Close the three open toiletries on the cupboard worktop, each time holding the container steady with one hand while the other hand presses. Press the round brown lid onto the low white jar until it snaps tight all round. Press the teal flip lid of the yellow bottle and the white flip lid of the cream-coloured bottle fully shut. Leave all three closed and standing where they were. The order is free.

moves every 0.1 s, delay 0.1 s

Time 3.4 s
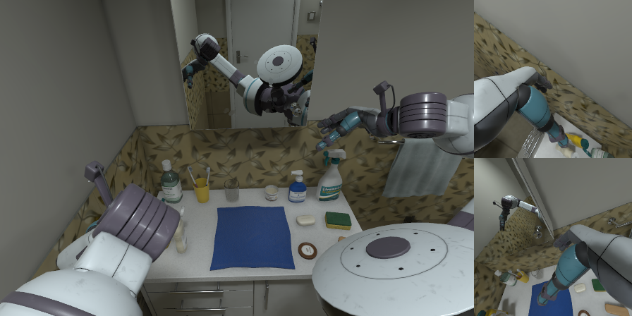C534 R562593412425563521532508594119t521486652i530630654m506630655e701597385 L429606334476561576572460556119t521513652i530370654m506370654e448585199

hold
R500499500 L500498500
R501495499e501494497 L501495500e506490497
R501490499e502488495 L501489499e511480495
R501484499e503482493 L501484499e513473495
R501481499e502478493 L501480499e513471495
R500477499e502475492 L501477500e513469496
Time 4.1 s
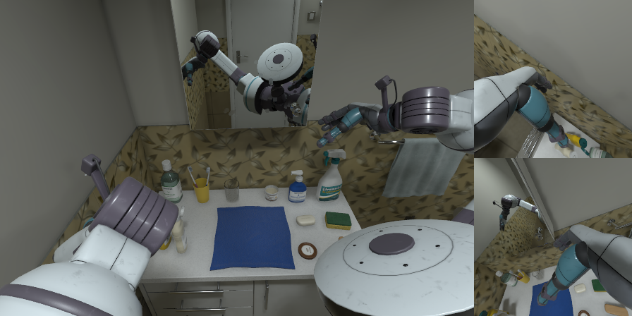C534 R562588412425563521532508594119t521486652i530630654m506630655e702591382 L430601334476561576573460556119t521513652i530370654m506370654e453576197

R500473500e502473491 L500473500e514467496
R500474500e502474492 L500475500e512470497
R501477500501500501500e502477494 L500477499e510473497
R500480500e502478496 L500479499e508474497
R500479500e502476495 L500478500501500501500e508473497
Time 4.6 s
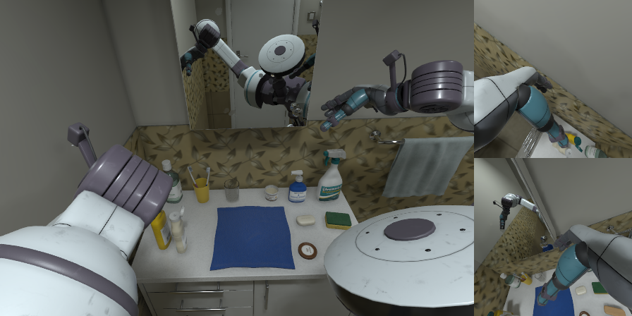C534 R562576412424562521532507594119t521486652i530630654m506630655e703578379 L430588334476561576573460556119t521513652i530370654m506370654e459561196

R500478500e501474495 L500478500e509471498
R501476500e501474495 L501477500e509471498
R501476500e501473494 L501475500e509470499
R501477500e501474495 L500477500e508471499
R500476499e501473495 L500476499e509471498
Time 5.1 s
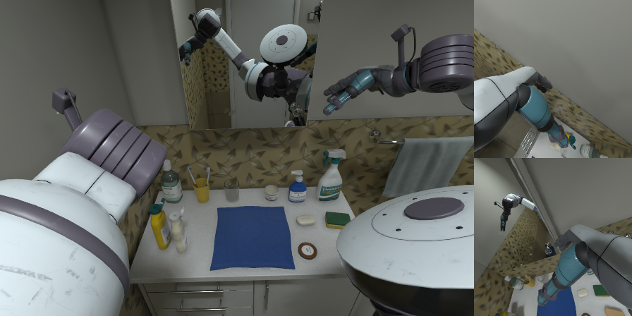C534 R562564412424562521532507594119t521486652i530630654m506630655e704565376 L430576334475560576573460555119t521513652i530370654m506370654e463546195

R500477499e502474495 L500477499e508471498
R500476499e502473494 L501476499e509470498
R501476500e502473494 L501476500e509470499
R501477500e502473494 L501476500e509470499
R501477499e503473494 L500476500e510470498
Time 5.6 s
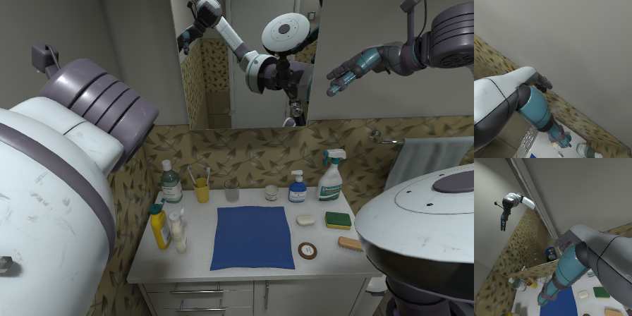C534 R563552411424562521532507594119t521486652i530630654m506630655e705551373 L430564333475560576573460555119t521513652i530370654m506370654e467531195

R500479499e503473494 L500478499e510470498
R500478499e503472493 L500478499e510470498
R501478499e503472493 L501479499e510470498
R501478499501500501500e503471493 L501478499e510469498
R501478500e503469492 L501477499e512467498
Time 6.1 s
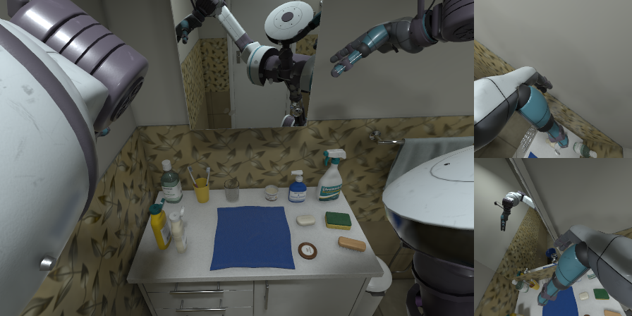C534 R563541411424562521532507594119t521486652i530630654m506630655e706537370 L430553333475560576573460555119t521513652i530370654m506370654e473516194

R500479500e503467492 L500478500e513466499
R500479500e502466491 L500479500e514465500
R499480501e502465491 L499481501e514465501
R499482502499500499500e501464491 L499483501e514465502
R498488502e500466493 L498489501e513468503
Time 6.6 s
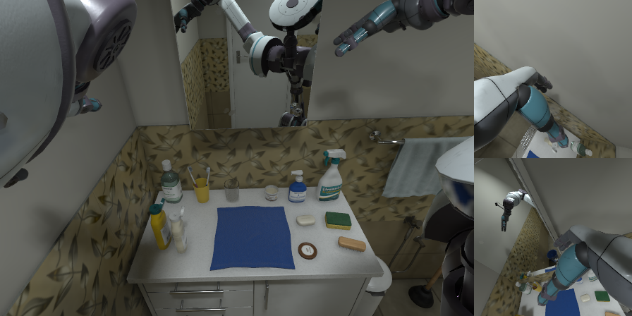C534 R563530411424561521532507595119t521486652i530630654m506630655e707519365 L430542333475560576573460555119t521513652i530370654m506370654e479498195

R498494503e499475495 L498496502e510477504
R497500504e498487499 L497502503499500499500e506487505
R498502503499500499500e497497502 L497504502
hold
R500497500
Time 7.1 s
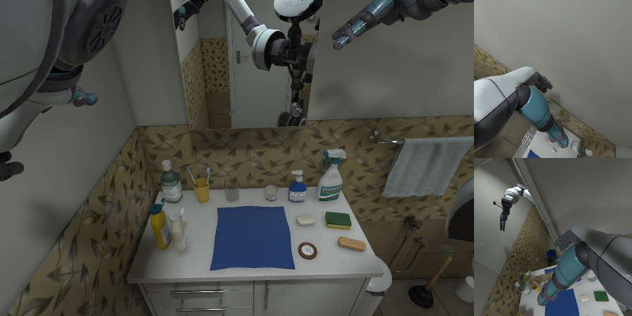C534 R561529412425563520532508594119t521486652i530630654m506630655e706512365 L429542334476561575572460556119t521514652i530370654m506370654e482492197

R502497498501500501500
L503497498
R504499500500499501500t500502501i500498501m500498500 L502502497501499498500t500498501i500502501m500502500e494506496
R506503508497496502500t500505501i500495501m500495500 L498516492505497491500t500495501i500506501m500506500e482520487
R509507516494493503500t500504501m500495500 L495532486509495484500t500491501i500509501m500509500e475534476
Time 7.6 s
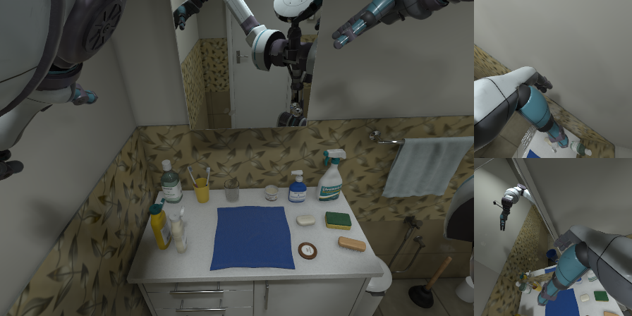C534 R563529412424562519531508595119t521488652i530628654m506629654e708516367 L430542333476561576571458556119t522512652i530372654m506371654e479495195

R512510520493490505500t500505501i500495500m500495500 L495543481512493477500t500490501i500509500m500511500e472544469
R514513521492488506500t500506500i500495500m500495500 L499547479514492473500t500489500i500509500m500511500
R513514520492487506500i500495500m500495500 L504545480515491472500t500490500i500510500m500511500
R510518518492486506500t500504500i500495500m500495500e504568535 L507546483514491472500t500489500i500510500m500511500
R502521514493486506500t500505500i500496500m500495500e504553521 L509546486514491471500t500489500i500511500m500511500
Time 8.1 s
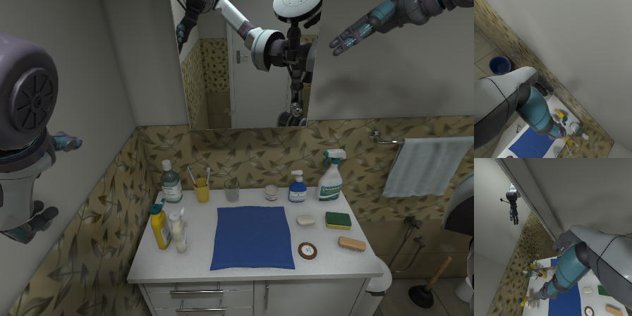C534 R568535422418557495510523597103t522496653i530619655m506621654e714550386 L430563325488548587538421548088t522496653i530388655m506388654e466520178

R494524511493486506500t500506500i500496500m500495500e505532507 L509544489514491471500t500489500i500511500m500511500
R488527507494486506500i500496500m500495500e505519500 L511543491513491471500t499500500i500501500m500501500
R483528502495486507500t500505500i500496500m500495500 L513540493513491471500t500492500i500505500m500503500
R477533498497486508500t500505500i500496500m500495500 L517541495512490471500t499500500i500502500m500502500
R472535495498487508500t500505500i500496500m500495500 L520538498511490471500t500497500i500505500m500505500
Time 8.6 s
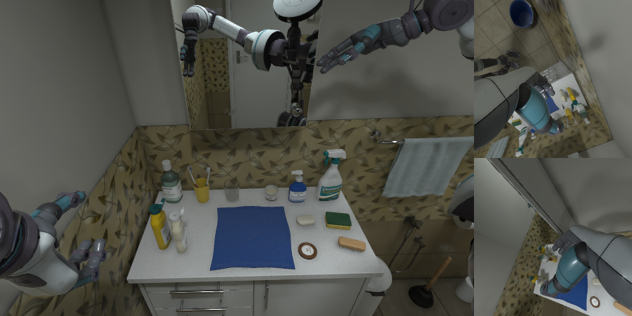C534 R562548424417545467482534592088t522504653i530612655m506613654e715562389 L436585320492529595486405527067t521485654i530399655m506398655e458553166

R467534491498489507500t500505500i500496500m500495500 L521535502511490471500t500498500m500502500
R464533488499490507500t500504500i500495500m500495500 L521534504511490470500t501487499i500508499m500504499
R462531485500491506500t500504500i500495500m500495500 L522532505510490469500t500499500i500501500m500501500
R462530482501492506500t500504500i500495500m500495500 L523529507509490469500t500501500i500499500
R462527481502493506500t500504500i500495500m500495500 L521527509508490470500
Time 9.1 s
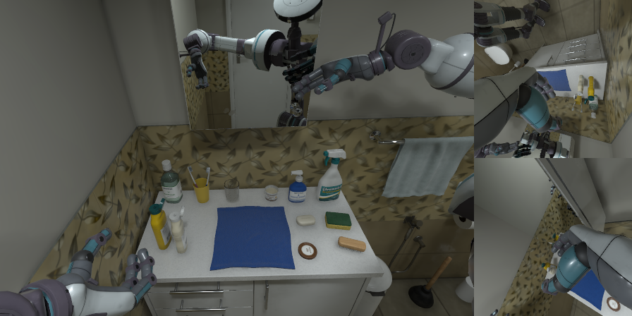C534 R545564417420534451461532586074t522511653i530605655m506605654e707570399 L446602322484515598437423501055t522479653i530404655m506402654e458589162

R463528482502494506500t500504500i500495500m500495500 L518526510507489470500e507536498
R462527482502494505500t500504500i500495500m500495500 L513525511505488470500i500499500e506527498
R461527481502495505500t500504500i500495500m500495500 L509523512504488470500e504521499
R460527481502495505500t500504500i500495500m500495500 L505521514504488470500
R460527481502495505500t500504500i500495500m500495500 L501520514503487470500
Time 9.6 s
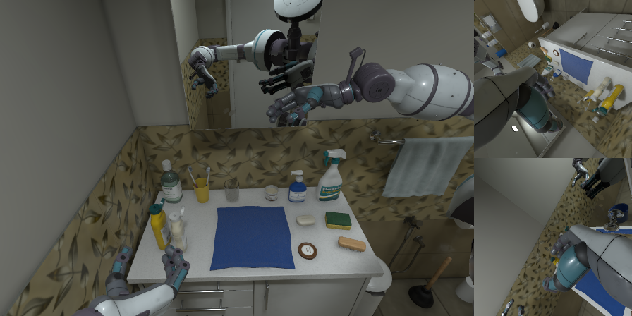C534 R526578406423528443449525582061t522516653i530598655m506598655e692587414 L453614328471515594409466477060t521482653i530402655m506402654e460602161

R460526482503495505500t500504500i500495500m500495500 L498518515502487470500
R461527483503496505500t500504500i500495500m500495500e460538520 L496518516501487470500
R460528484502496504500t500504500i500495500m500495500e459538518 L493518517501487470500
R460527485503496504500t500504500i500495500m500495500 L489518517500486470500
R459529486503497504500t500504500i500495500m500495500 L486519517500486470500
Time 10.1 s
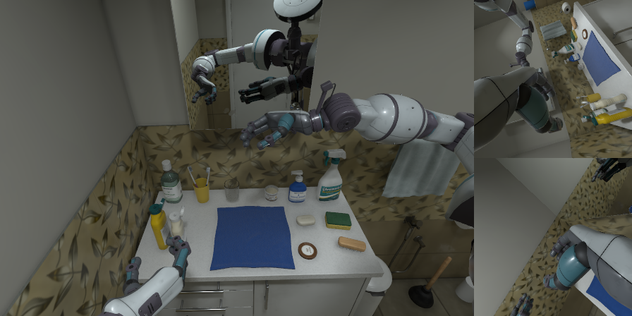C534 R506591396426524437440517578047t522522653i529590655m506590654e670607423 L451624335461530587412517455060t521482653i530402655m506402654e458610166

R460528487503497504500t500504500i500495500m500495500 L484518518500486470500
R460529489503498503500t500504500i500495500m500495500 L483518518500487470500
R460529491503498502500t500504500i500495500m500495500 L481518518500487470500
R459530493503499502500t500505500i500494500m500495500 L479519518500486470500
R459531496504500502500t499505500i500494500m500495500e460531498 L477519518500486470500
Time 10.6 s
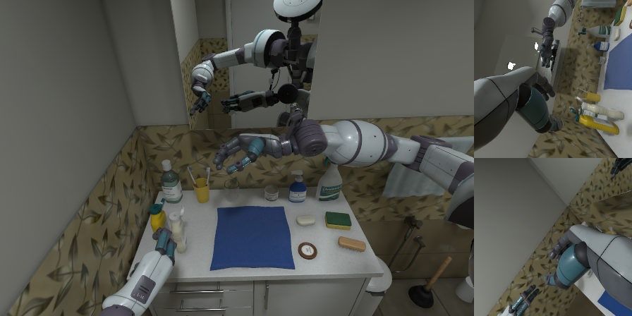C534 R486606390428524435435509575034t522528653i529582655m506582655e648626425 L442635344463550578446557438060t521482653i530402655m506402654e453614174

R460531500504501501500t499505500i500494500m500495500e462527497 L477519519500486470500
R462530505504502500500t500505500i500494500m500495500 L478520520500486470500
R463530510504503499500t500505500i500494500m500495500 L479521520500486470500
R465530514504505498500t500505500i500494500m500495500 L480522520500486470500
R466530518505506497500t500505500i500494500m500495500 L481522521501486470500
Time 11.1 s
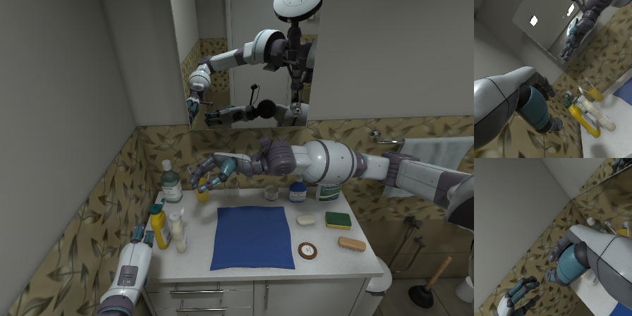C534 R466621391427528438436504577018t521535653i529573655m506574655e630638422 L432646353477565572498574432060t521482653i530402655m506402654e447618185

R467530521505507496500t500505500i500494500m500495500 L483523522501486470500
R468529524505507496500t500505500i500494500m500495500e471514493 L484523522501486470500
R470528524504507496500t500505500m500495500e472513493 L485524523502486471500
R472528523504507497500t500505500m500495500e474513492 L487524523502486471500
R476528519504506497500t500506500e477514491 L488526524502485470500
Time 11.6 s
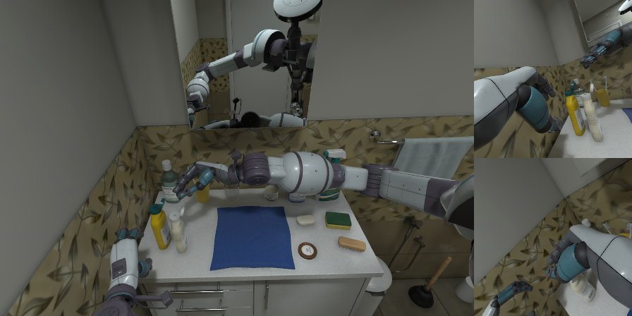C534 R449637402423537448445501583002t522543653i529565655m506567655e616646418 L425659364497570572551563442060t521482653i530402655m506402654e446629198

R482525513503505498500t500506500e483512491 L488524524502485471500
R489520507t500506500 L490526525502485471500
R496512502t500502499i500499499 L492526525502484471500
Rt500508497i500494497m500498498 L494527526502484471500
Rt500506498i500495498m500498499 L496528528502483473500
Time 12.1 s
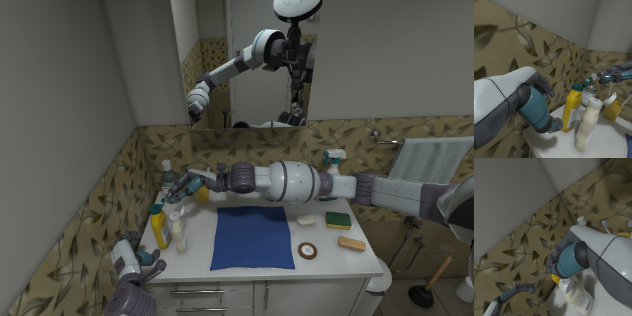C534 R442647406421540454449499586000t522549653i529565655m506564655e611649415 L422672377513563577589527463060t521482653i530402655m506402654e448643213

Rt500503499i500498499m500500499 L497527527501485476500
L499521523501490485500
Ri500497499 L499513517500495494500
R500500500 L501508512500498499500e503506514
L501504508500499500500e500503509
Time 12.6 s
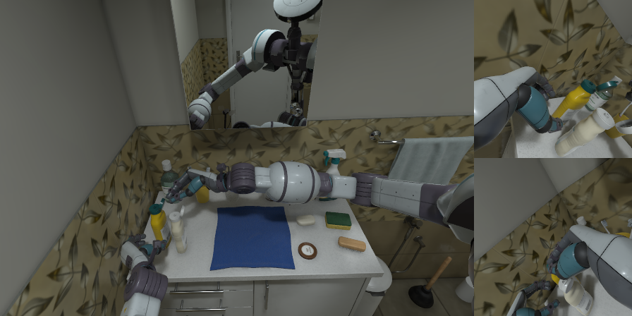C534 R442647406421540454449499586000t521550653i530565655m506563653e611650415 L421682389517556581598501479060t521482653i530402655m506402654e452653226

hold
L500503501
L499499500500500500500
hold
L500500500
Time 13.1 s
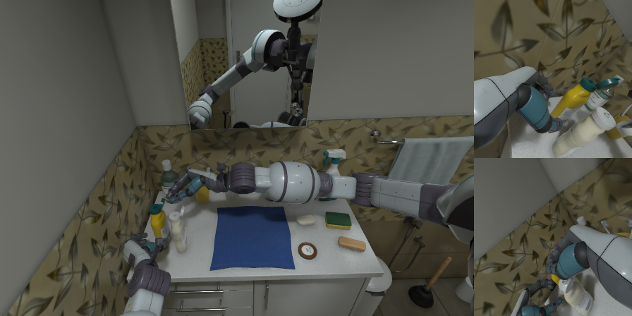C534 R442647406421540454449499586000t521549653i530564655m506563653e611650415 L421683390516556581598500480060t521482653i530402655m506402654e452653227

hold
L500501507
L499504515t500499500i500501500m500501500
L500506522t500496500i500504500m500504500
R500500501 L500506523t500495500i500505500m500505500
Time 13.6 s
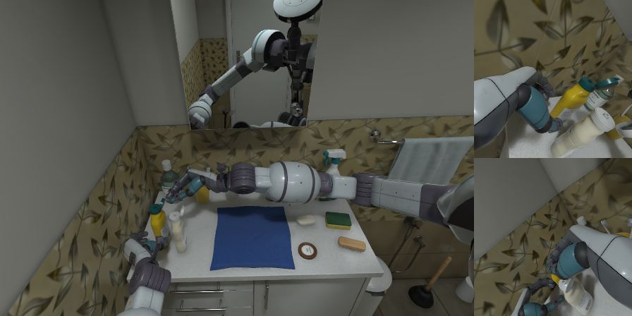C534 R442647406421540454449499586000t521549653i530564655m506563653e611650415 L421684394516556581598500480059t521482653i530402655m506402654e452655232

L502505522t500495500i500505500m500505500
L501503519t500496500i500505500m500505500
L501502512t500496500i500505500m500505500
L501501505t500496500i500505500m500505500
R493503499 Lt500496500i500505500m500505500
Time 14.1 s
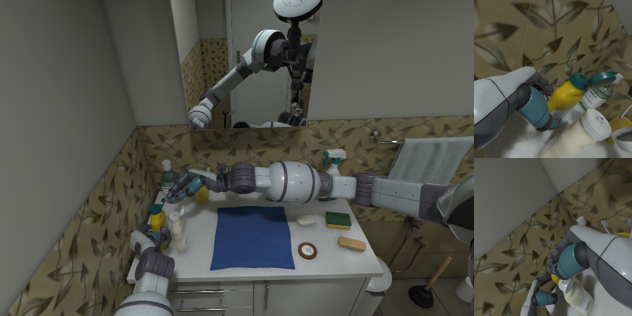C534 R442647407421540454449499586000t521549653i530564655m506563653e611650415 L421686403517556581598500480044t521475653i530410655m506410654e454657240

R484507498 Lt500501500i500505500m500505500
R477507498 Li500501500m500505500
R475504501 Lm500505500
R475499503 Lm500505500
R476498504 Lt500493499i500505499m500501499
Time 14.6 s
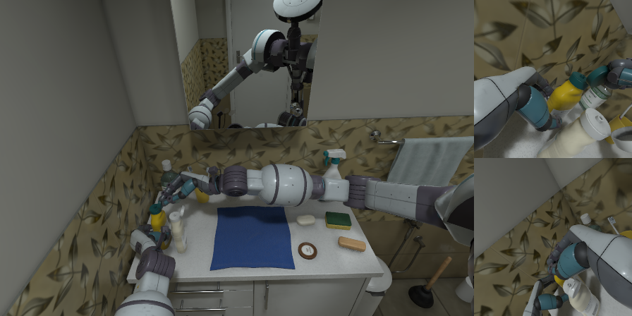C534 R433649406421540454449499586000t521549653i530564655m506563653e601651413 L421686403516556581598501480041t522476654i530413655m506417655e454657240

R477499504m500500501e477493499 Lt501487498i500509499m500502499
R477500505 Lt501482497i500511498m500503498
R482503504
R489508502 Lt502483497i500512497m500506498
R496509501
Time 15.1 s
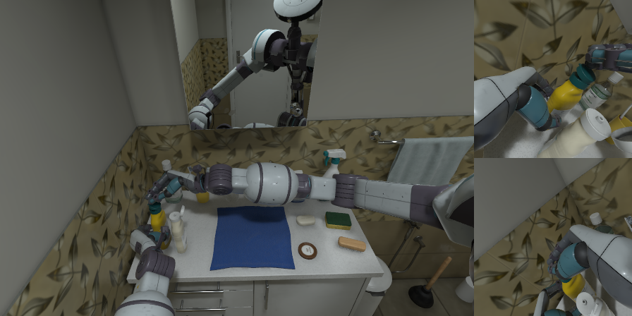C534 R423650408421541454449499586000t521549653i530564655m506563654e592649412 L421686403516556581598500480037t521473653i530415655m506417654e454657240

R499509501i500498499 Lt502482496
R500511500
R500513500
R500514500
hold
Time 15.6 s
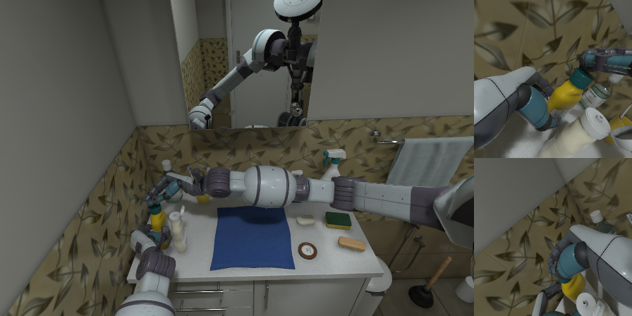C534 R422651408420539454449498586000t521549653i530565654m507562653e592650411 L421686403516556581598501480037t521473653i530415655m506417654e454657240

hold
hold
hold
hold
R499505501 Lt501488498i500508498m500504499
R499496501 Lt500497500i500502500m500501500
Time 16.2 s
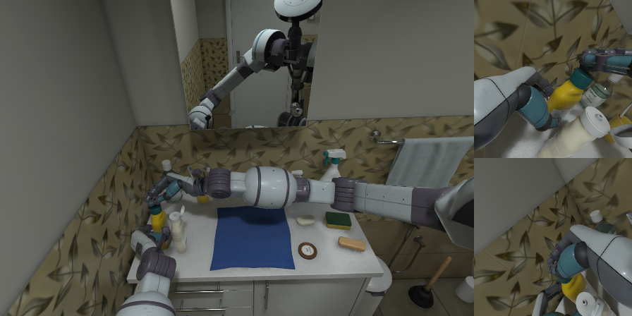C534 R422651408420539454449498586000t521549653i530565654m507562653e592650411 L421686403516556581598501480037t521473653i530415655m506417654e454657240

R500484500m499501501e499489508 Lt500501500i500499500m500499500
R504472499500500499500
R518466498502500498500 Lt499500500i500499500m500499500
R533473495503500495500 L500499498t499500500i500499500m500498500
R545484494503500494500 L499498487t500503500i500496500m500496500e497495488
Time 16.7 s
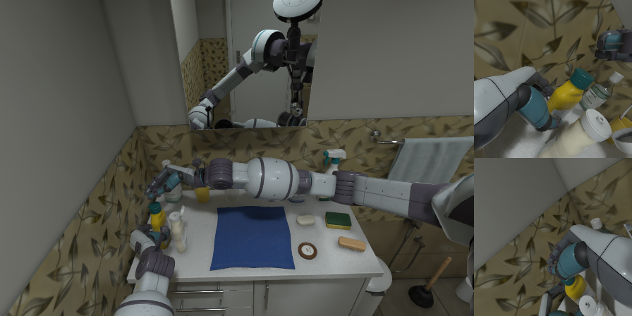C534 R429640407422544455450499587000t521549653i530565654m506563654e596645416 L421686403516556581598500480041t521476654i530413655m506416655e454657240

R548494493503499494500 L497497476t500506500i500491500m500490500e495493476
R549508493503499493500e544490511 L497497468t500509500i500489500m500488500e495493468
R547516492503499493500e543493508 L501498467500499500500t500499500i500500499m500498500e499496467
R543523493503500494500e541496504 L514497470500497500500t500499500i499501500m500499500e505503470
R537526495502499495500e535499501 L528498474500495501500t500502500i499498500m500497500e513512475
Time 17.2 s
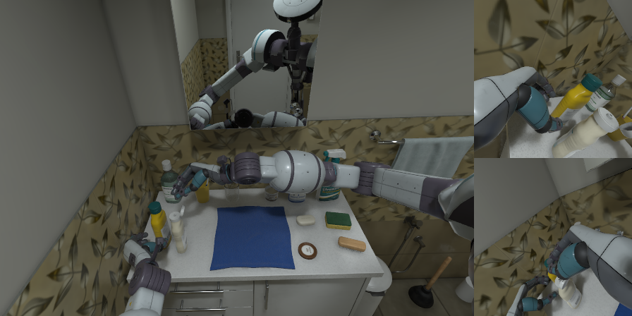C534 R452643405426554459450498587000t521549653i530565654m506563654e617641421 L422684389514556582598501482053t521480654i530407655m506407655e453655226

R524528497501499496500 L540498478500490501500t500505500i500494500m500493500e523524484
R510524499 L545499482500486500500t500504500m500495500e530533494
R501516499 L540500487501482499500t500501500e533536506
R499508500500500499500 L529503493500481499500
L517505505500486499500
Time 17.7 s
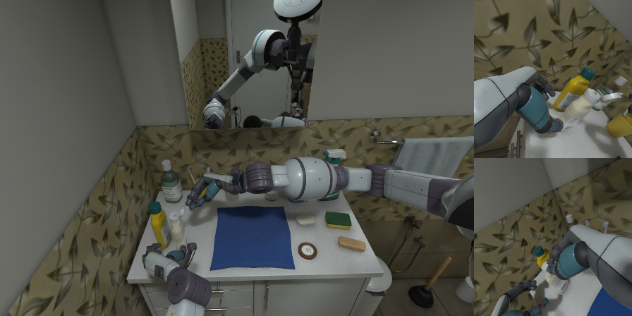C534 R458652404429557459449499586000t521549653i530565654m506563654e623643420 L440683381494556583600501506063t521484654i530401655m506401655e467669224

L510510515500492499500
L504510513500496499500
hold
hold
R500500499
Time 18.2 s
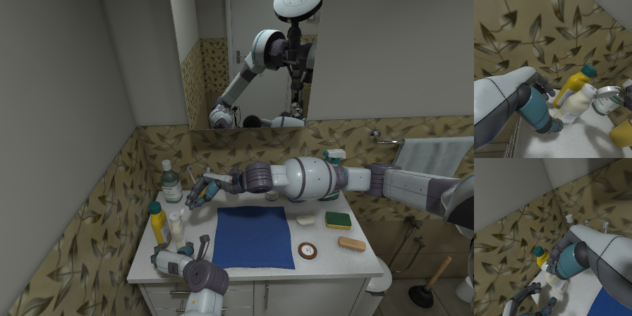C534 R458652404429557459449499586000t521549653i530565654m506563654e623643420 L442685385488556582599500514063t521484654i530401655m506401655e472675231

hold
hold
L500501501
R500502500
L500501500
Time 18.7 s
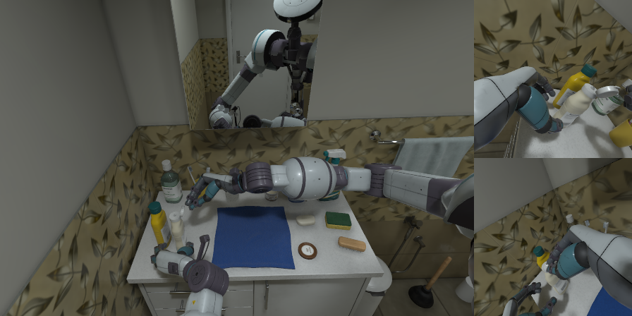C534 R458652404429557459449499586000t521549653i530565654m506563654e623643420 L442686385488556582599500514063t521484654i530401655m506401655e472675231

R500501500
L500501500
hold
hold
L499501510t500499500
L498502520t500497500i500502500m500502500e500501520
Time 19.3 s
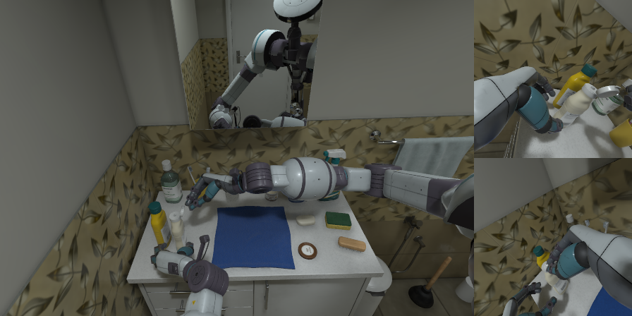C534 R458653404429557459449499586000t521549653i530565654m506563654e623643420 L442686386488556582599500514063t521484654i530401655m506401655e472675233

L498502527t500494500i500505500m500505500e500501526
L498503526m500505500e501501525
L498503524t500495500i500505500m500505500
L499503519t500496500i500505500m500505500
L500501511t500496500i500505500m500505500
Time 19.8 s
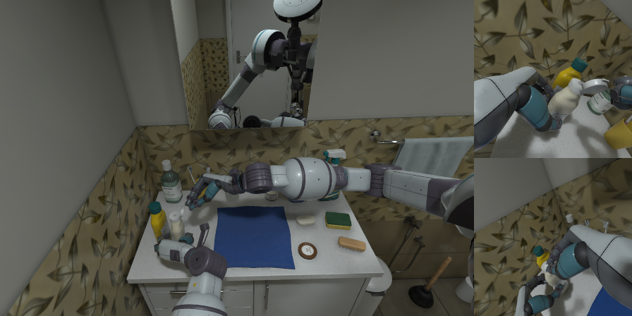C534 R458653404429557459449499586000t521549653i530565654m506563654e623643420 L440687398488556582599500514049t521477654i530408655m506408655e472676245

R498501499 Lt500496500i500505500m500505500
R491503498 Lt500495500i500505500m500505500
R482505496 Lt500495500i500505500m500505500
R477504497 Lt500495500i500505500m500505500
R475501498 L499501500t500495500i500501500m500505500
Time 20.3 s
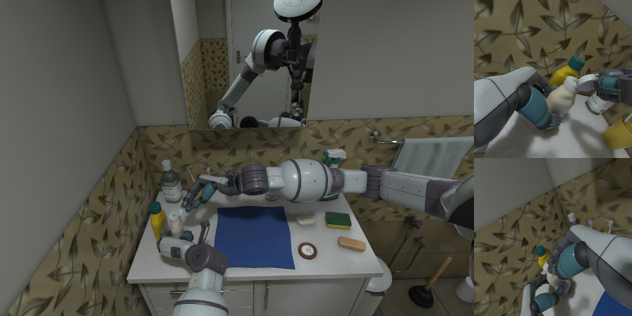C534 R453653403429557459449499586000t521549653i530563654m506563654e617645419 L440687399488556582599500514037t521470654i530413655m506414655e472676246

R476501498 Lt500495499m500501499
R476501498 Lt500497499i500505499m500501499
R477501499e477499498 Lt500491498i500511498m500502499
R479503499 Lt499486497i500517497m500505499
R486508500 Lt499483496i500519496m500505499
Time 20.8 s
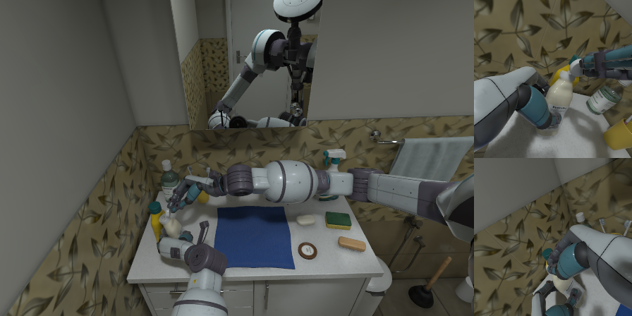C534 R441652402429557459449499586000t521549653i530564654m506563654e606645417 L440688399489556582599499514035t522469653i529411656m506417654e473676246

R493513500 Li500517496
R498514501 Lt502481495i500514496
R500516501i499496499
R500519501 Lt503482496i500513497
R499515500
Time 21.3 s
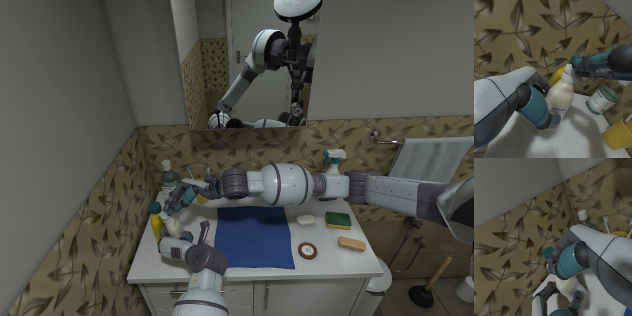C534 R440658402429557459449499586000t521550653i530565655m506560652e604648416 L440688399488556582599500514034t522469653i530412655m506418654e473676245

R499506500
hold
hold
hold
Lt500483496i500516496
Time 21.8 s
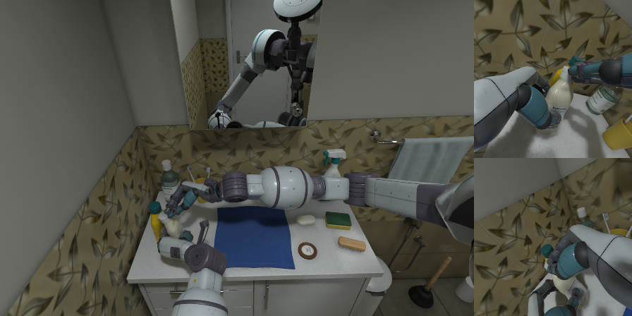C534 R439659402429557459449499586000t521549653i530564655m506560652e604649415 L440688399489556582599499514034t522469653i529411655m506418654e473676246

R501500500
R504496500
R506491500
R504486500
R501483499e499490507
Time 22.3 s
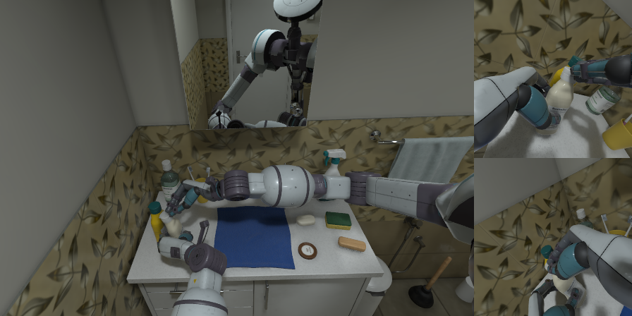C534 R441656402429557459450499586000t521550653i530564655m506562653e606648416 L440687399488556582599500514034t520469653i530413655m505417654e473676246

R499481499i500498499e497489507
R499485500
R500493500
hold
hold
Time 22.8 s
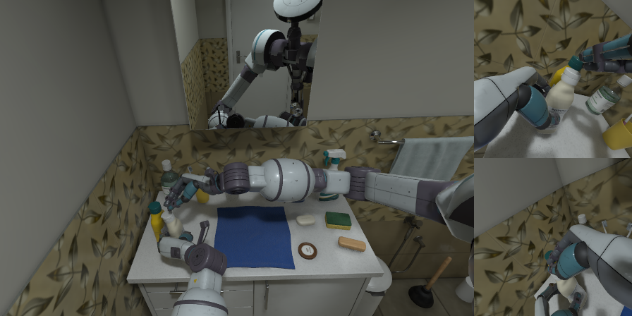C534 R441651402429557459450499586000t521550653i530565655m506563654e605645418 L440688399488556582599500514034t519469653i530413655m505417654e473676246

hold
hold
Ri500497499 Lt504482496
R500499499
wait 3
L501499500500500502500t505482496
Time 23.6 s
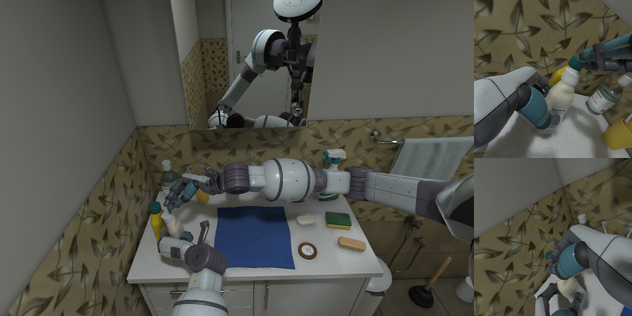C534 R441651402429557459449499586000t521550653i530565655m506563654e605645418 L440688399488556582599500514034t519469653i530413655m505417654e473676246

L501498500500500504500
L502498501500500506500
L504499501500500508500
L505500501499500510500
R501500500 L505501501499500511500e502501501
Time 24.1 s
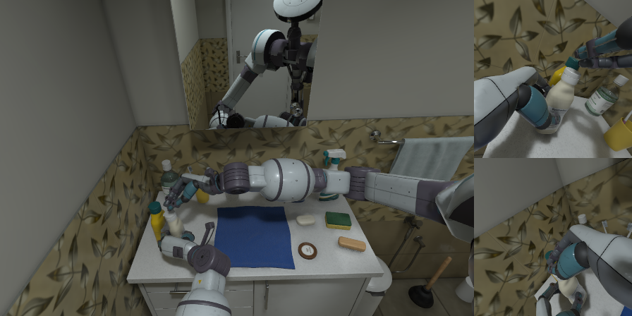C534 R441651402429557459449499586000t521550653i530565655m506563654e605645418 L441687400482555582598512514034t520469653i530413655m505417654e474677246

L503501501500500510500e501501501
L503502500500500508500
L502503500500500505500
L501502500
hold
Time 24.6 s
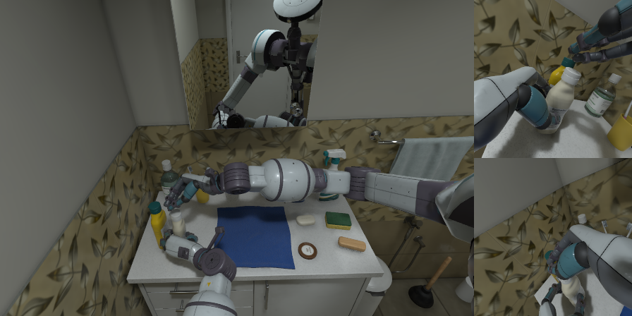C534 R441650402429557459449499586000t521550653i530565655m506563654e605645418 L442688400475553581596524514034t520469653i530413655m506417654e475678246

hold
hold
hold
R501507500
R502514500
R502516501
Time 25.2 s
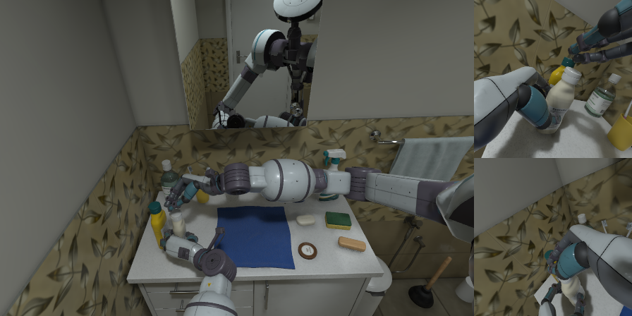C534 R442653402429557459449499586000t521550653i530565655m506563654e606646417 L442688400476553581596523514033t522469653i530413655m506418654e475678246

R501511501
R500509501
R500511500
R500511500
hold
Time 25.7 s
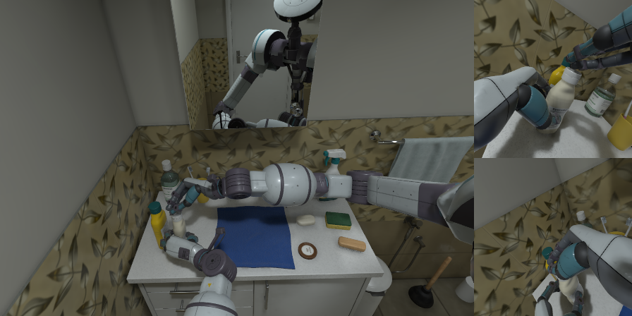C534 R442655402428556459449498586000t521550653i530564655m506560652e606648416 L442688400476553581596523514033t522469654i530413655m506418654e475678246

hold
hold
R499513500
R499516500
R499515501
hold
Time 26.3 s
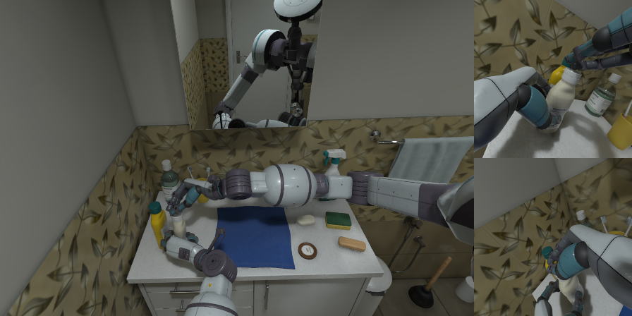C534 R442656402428556459449498586000t521549653i530564655m506559651e606648416 L442689399476553581596523514033t522469654i530414655m506418654e475678246

hold
hold
R499506500 Lt503474493i499518496m500504499
R500496500e499493504 Lt502479495i500514497
R502483500500500498500e499487508 Lt501493499i500505499m500501500
R507474500501501498500i500498500m500503502e502483510 Lt500501500i500500499m500499500
